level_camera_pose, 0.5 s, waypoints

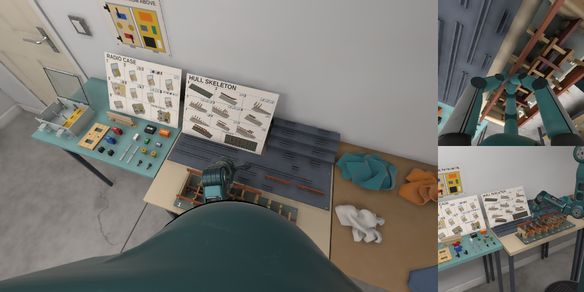R 17 769 313, 3 100 7, -32 8 -94, 2, tips 0 -13 154, 6 4 151, -6 4 151. Base. Camera 1665, 0 85 53, 100 0 0
R504692328503600507468508406002t500500500i500500500m500500500 B500500500

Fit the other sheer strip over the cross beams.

R504696328503600508468508406001t500518491i485491490m516490489
